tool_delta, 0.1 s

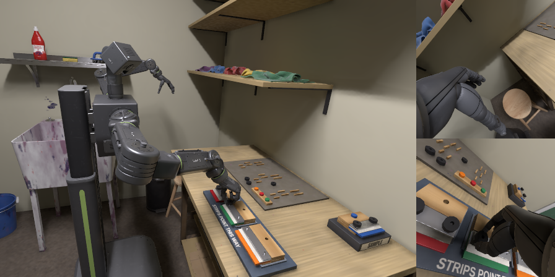R 117 501 755, 0 100 0, 100 0 9, 11, tips 12 23 104, 13 54 105, 6 38 59, -8 35 52, -19 34 47. L -276 187 1529, 0 100 0, -92 0 -40, 81, tips 13 10 103, 18 -89 104, 3 -90 105, -11 -90 102, -24 -88 86. Base. Camera 559, 2 31 95, 100 -6 0

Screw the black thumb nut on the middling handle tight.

R501500500500500500505t501496500i499504500m500500500r500500500l500500500 L500500500 B500500500
